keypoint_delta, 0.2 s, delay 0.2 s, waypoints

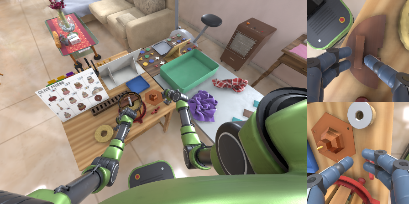R 90 856 537, -17 95 25, 54 31 -79, 13, tips 0 -16 146, 12 14 147, -12 15 147. L -229 944 299, -7 93 -35, -87 12 48, 19, tips 0 18 145, 12 -18 146, -12 -17 146. Base. Camera 1757, 0 86 51, 100 0 0

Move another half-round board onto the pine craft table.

R500500500502501497497499504t500500500i500500500m500500500 L484464502527504494536493495t500502500i500500500m500499500 B500500500
